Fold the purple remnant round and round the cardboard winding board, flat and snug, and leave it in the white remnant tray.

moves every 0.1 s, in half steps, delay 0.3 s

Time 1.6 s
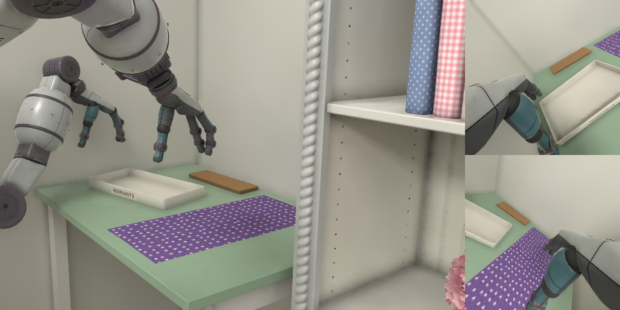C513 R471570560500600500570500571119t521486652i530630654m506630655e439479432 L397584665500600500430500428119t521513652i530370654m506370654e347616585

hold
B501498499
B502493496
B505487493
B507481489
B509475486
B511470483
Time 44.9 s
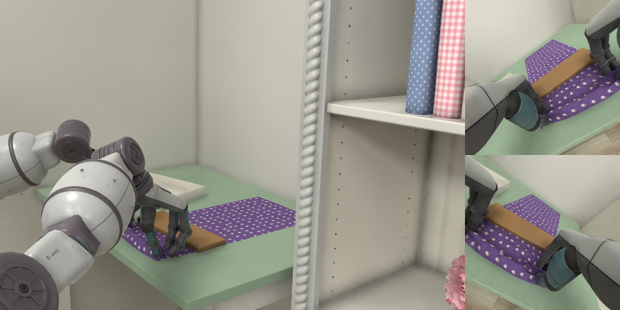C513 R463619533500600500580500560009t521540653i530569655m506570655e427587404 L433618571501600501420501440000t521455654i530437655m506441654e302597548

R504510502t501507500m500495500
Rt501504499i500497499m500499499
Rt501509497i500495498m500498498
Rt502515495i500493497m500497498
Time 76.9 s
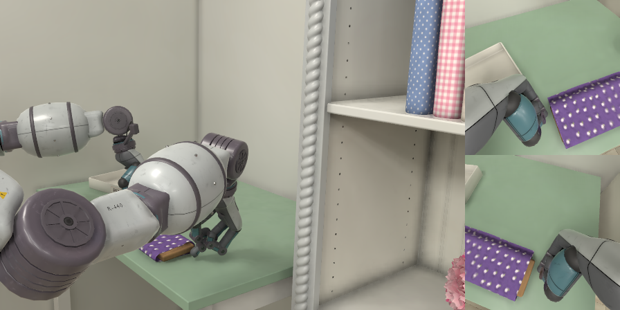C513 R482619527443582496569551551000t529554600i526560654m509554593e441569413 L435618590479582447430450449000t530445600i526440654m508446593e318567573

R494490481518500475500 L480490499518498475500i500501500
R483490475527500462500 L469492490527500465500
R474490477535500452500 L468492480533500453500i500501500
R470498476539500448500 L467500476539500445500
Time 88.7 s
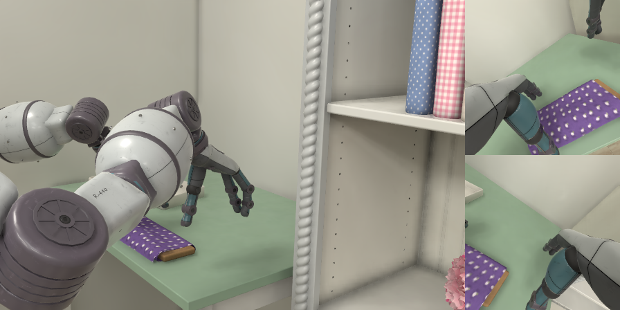C513 R491595523500600500579500562119t521486652i530630654m505630654e446563395 L443607563500600500422500438119t521514652i530371653m506370654e311571572

L500528500
L500516500
hold
hold
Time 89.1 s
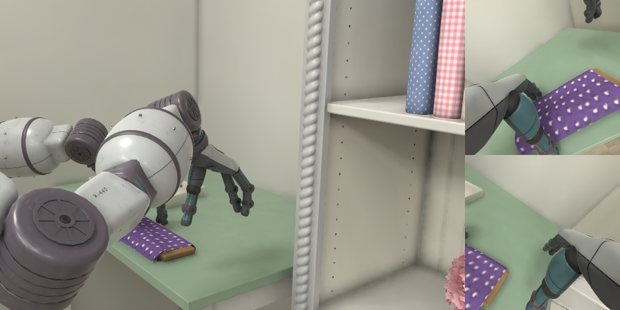C513 R491595523500600500579500561119t521486652i530630654m505630654e446563395 L443618563501600500422501437119t521514652i530371653m506370654e309575570

hold
hold
hold
hold
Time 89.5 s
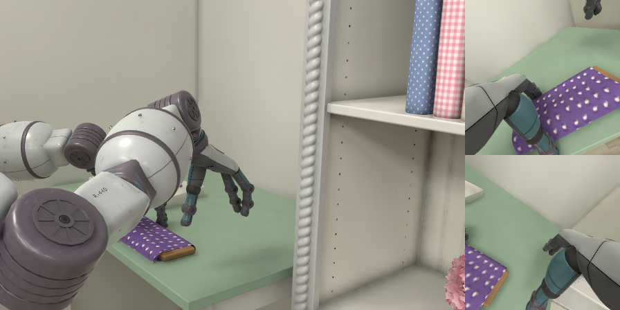C513 R491595523500600500579500561119t521486652i530630654m505630654e446563395 L443619563501600500422501437119t521514652i530371653m506370654e308576569

hold
Lm500499501
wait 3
L500504500
Lm500499500
hold
hold
Lm500498499
Lt500493501i500507501m500502499
L500500500t500490501i500509501m500505499
L500498500i500508501m500506500
Lt500494500i500506500m500507500
L500498500t500494500i500506500m500507500
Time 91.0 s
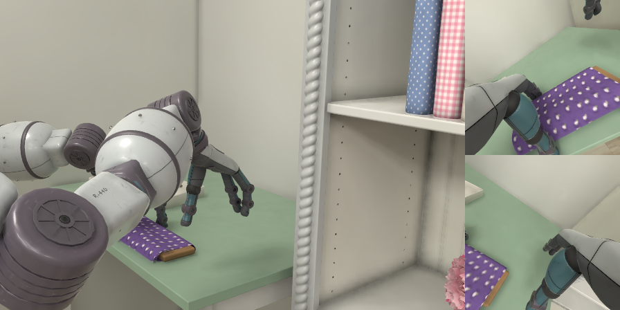C513 R491595523500600500579500561119t521486652i530630654m505630654e446563395 L443619563501600501422502437119t522512652i530372654m506370654e308576569

Lt500493500i500506500m500506500
Lt500493500i500506500m500506500
Lt500493500i500506500m500506500
Lt500494500i500506500m500506500
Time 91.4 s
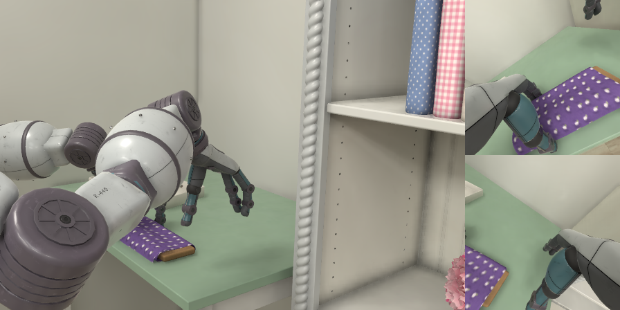C513 R491595523500600500579500561119t521486652i530630654m505630654e446563395 L443619563501600500422501437100t522501653i530383654m506378654e308575569

Lt500494500i500506500m500506500
Lt500498500i500502500m500505500
Lm500505501
Lm500505501
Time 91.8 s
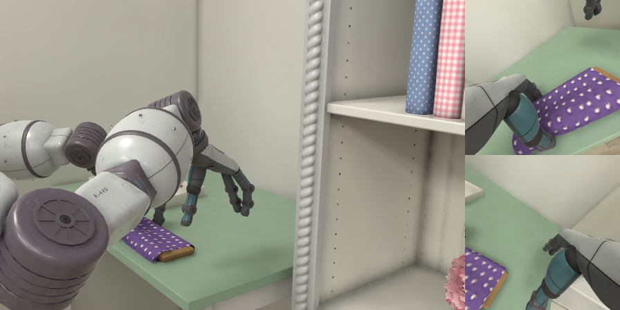C513 R491595523500600500579500561119t521486652i530630654m505630654e446563395 L443619563501600500422501437088t522496653i530388654m506386654e308575569

Lm500505500
Lm500505500
L500500500t500493501i500504501m500501500
Lt500480501i500512501m500505500
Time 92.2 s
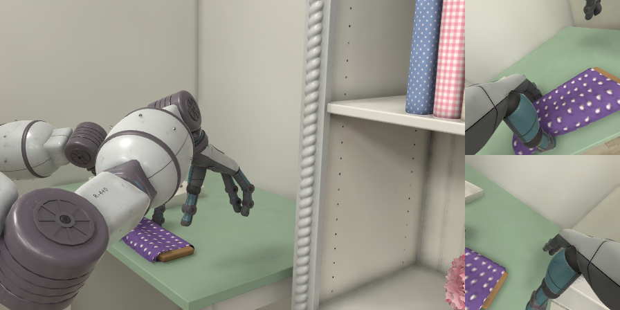C513 R491595523500600500579500561119t521486652i530630654m505630654e446563395 L443619563501600500422501437087t522497653i530389654m506389655e308575569

Lt501467499i500520500m500510499
Lt502462496i500524498m500513498
hold
hold
L500484500i500524499
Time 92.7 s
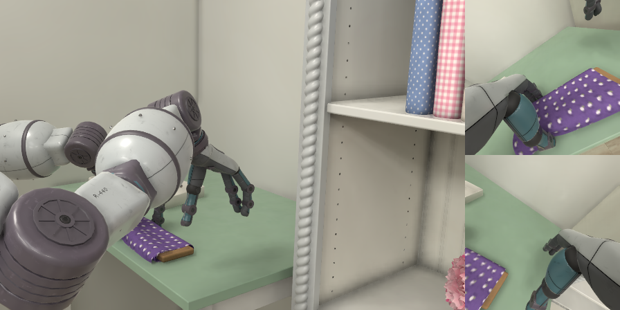C513 R491595523500600500579500561119t521486652i530630654m505630654e446563395 L443619563501600500422501437086t521495653i530390655m506389655e309575569

L501466499t502462496
L501444499i500525499
L501428501e513472518
L500418508t500493500i500503500m500501500e513466520
L498422518t501480500i500511500m500506500e510468520
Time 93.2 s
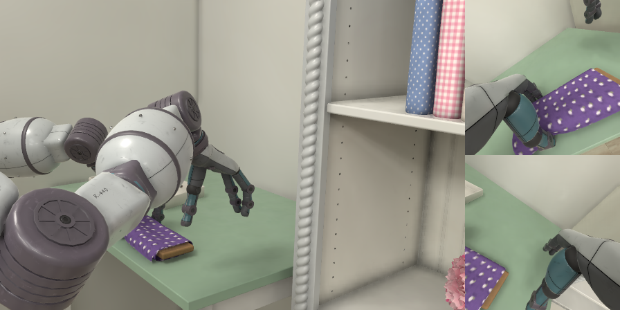C513 R491595523500600500579500562119t521486652i530630654m505630654e446563395 L443615562501600500422501437085t522495653i530390654m506389654e309574570

L493442546499496501500t501467497i500520499m500511499e499470523
L492462577499494501500t502461496i500524499m500513499e489470524
L490482599500494500500e480474523
L488496608500494500500e476478521
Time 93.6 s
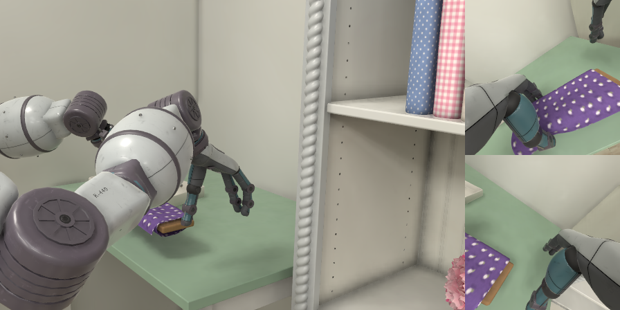C513 R491595523500600500579500561119t521486652i530630654m505630654e446563395 L443599564501600500422501437086t522495653i530389654m506388654e311568574

L486502610500494500500e478482517
L488498608501494499500e482480516
L488502608501494499500e485480513
L488502608500492500500e489482512
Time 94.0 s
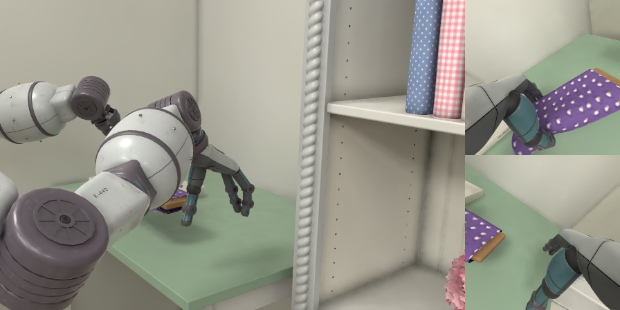C513 R491595523500600500579500562119t521486652i530630654m505630654e446564395 L441594584500600500425500434085t521494653i530389654m506388654e308563579

L486500610501492499500e495480513
L488502608501494499500e497482511
L488500608501494499500e504482510
L488500608501494499500e508480509
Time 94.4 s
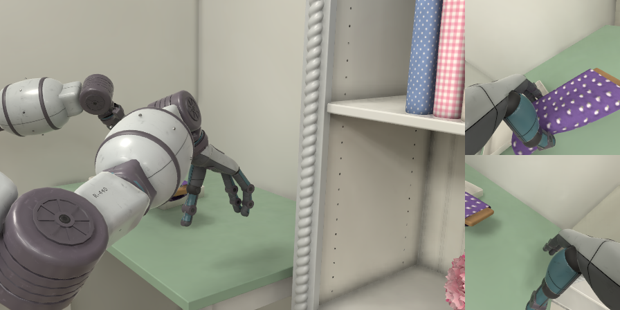C513 R491595523500600500579500561119t521486652i530630654m505630654e446563395 L438594608500600500428500430085t521494653i530389654m506388654e305558582

L486500607501494499500
L488500606501492499500
L488502606501492499500
L489502607501494499500
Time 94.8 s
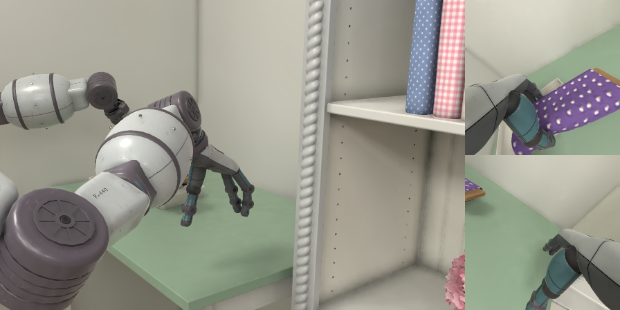C513 R491595523500600500579500561119t521486652i530630654m505630654e446564395 L435595632500600500431500427085t521494653i530389654m506388654e306554584

L488500606501494499500
L490500596503494500500
L492500572503494500500
L495500545
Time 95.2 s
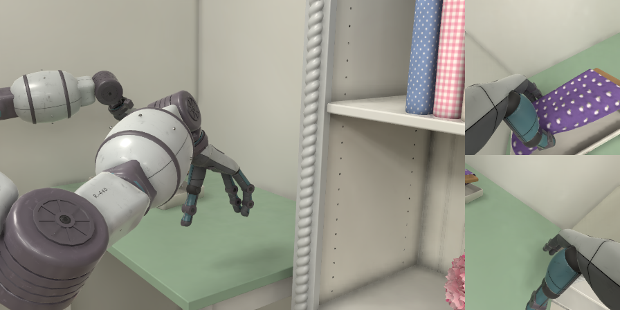C513 R491595523500600500579500561119t521486652i530630654m505630654e446563395 L433595655500600499435500424085t521494653i530389654m506388654e312548585

L498500521
hold
hold
hold
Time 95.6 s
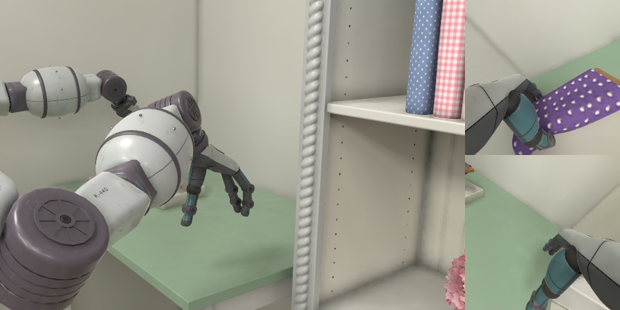C513 R492595523500600500579500561119t521486652i530630654m505630654e446563395 L431595672500600499438499422085t521494653i530389654m506388654e321542585

hold
hold
L499508496510500493500
L496520493521500484500e435540505
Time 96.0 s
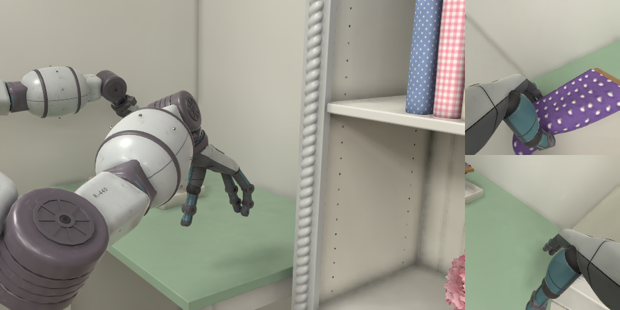C513 R491595523500600500579500562119t521486652i530630654m505630654e446563395 L431595672500600500438500422085t521494653i530389654m506388654e322542585

L491532487525498480500
L491532484527500479500
L488542478519502483500
L486544478512500489500
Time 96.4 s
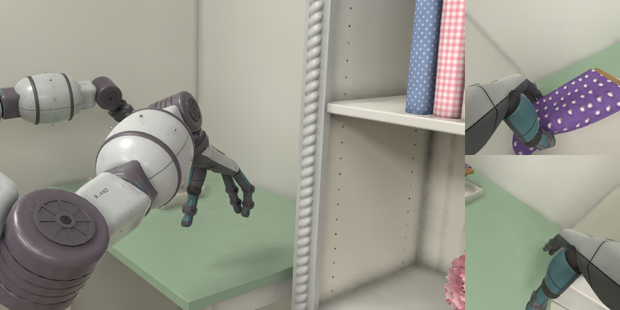C513 R492595523500600500579500562119t521486652i530630654m505630654e446563395 L431598672507599510439513422085t521494653i530389654m506388654e315547585

L487540480
L484536479499500501500
L483530478493500504500
L484524479490500507500
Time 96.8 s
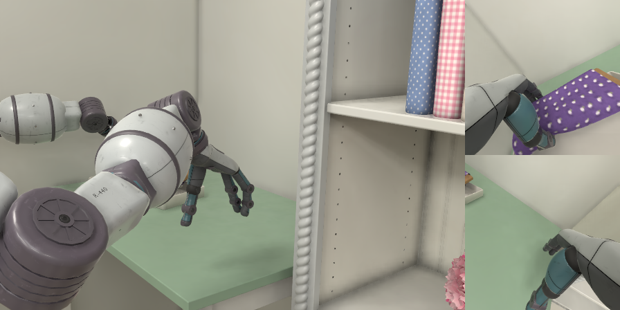C513 R491595523500600500579500562119t521486652i530630654m505630654e446563395 L428606668518596523441529425085t521494653i530389654m506388654e301557583

L487522485484500512500
L491524490478500517500
L496522493475500520500
L499518496476500519500
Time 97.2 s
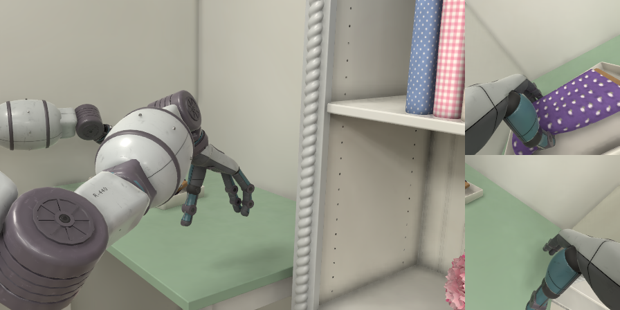C513 R491595523500600500579500562119t521486652i530630654m505630654e446563395 L425613663514597518440522423085t521494653i530389654m506388654e298560582

L499508499485500511500
hold
hold
hold
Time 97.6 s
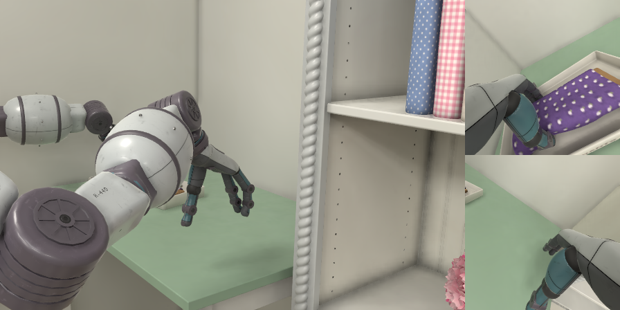C513 R492595523500600500579500561119t521486652i530630654m505630654e446563395 L423617661501600501438501421085t521494653i530389654m506388654e306556583

hold
hold
Lt502463496
Lt501476500i500514501m500506500
Lt500498502i500498502m500496501
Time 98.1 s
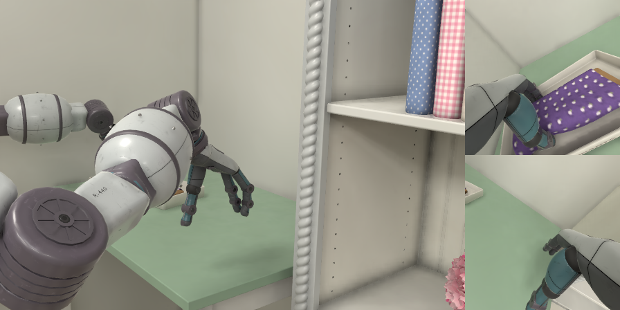C513 R491595523500600500579500562119t521486652i530630654m505630654e446563395 L423617661500600500438500421085t521494653i530389654m506388654e307556583

L500500500t500512500i500489500m500489500
Lt500515499i500488499m500489499
Lm500492499
Lt500505500i500497500m500498500
hold
